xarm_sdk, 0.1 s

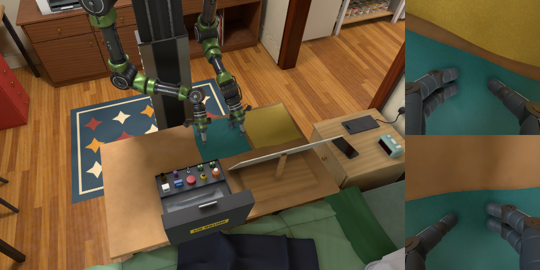R 326 70 17, 0 0 -100, -100 7 0, 38, tips 0 -28 146, 12 27 146, -12 26 146. L 333 251 17, -1 4 -100, 97 23 0, 38, tips 0 28 146, 12 -27 146, -12 -26 146. Base. Camera 1245 -159 1198, -61 15 -77, 29 96 -4
right.set_servo_cartesian([326.3, 70.0, 17.4, 179.8, 0.1, -94.1])
right.set_gripper_position(253)
right.move_thumb(0.0, -28.2, 145.5)
right.move_index(11.5, 26.5, 146.4)
right.move_middle(-11.5, 26.4, 146.3)
left.set_servo_cartesian([332.5, 251.3, 17.3, -180.0, -2.6, 103.1])
left.set_gripper_position(254)
left.move_thumb(0.0, 28.4, 145.5)
left.move_index(11.5, -26.9, 146.2)
left.move_middle(-11.5, -25.9, 146.0)
base.move(0.0, 0.0, 0.0)

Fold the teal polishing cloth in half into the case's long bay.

right.set_servo_cartesian([324.8, 70.5, 17.0, 179.7, 0.0, -94.1])
right.set_gripper_position(135)
right.move_thumb(0.0, -16.2, 142.5)
right.move_index(11.5, 18.5, 144.4)
right.move_middle(-11.5, 18.4, 144.3)
left.set_servo_cartesian([330.9, 250.8, 16.8, -179.8, -2.6, 103.1])
left.set_gripper_position(141)
left.move_thumb(0.0, 16.4, 142.5)
left.move_index(11.5, -18.9, 145.2)
left.move_middle(-11.5, -18.9, 145.0)
base.move(-0.1, -0.1, 0.0)
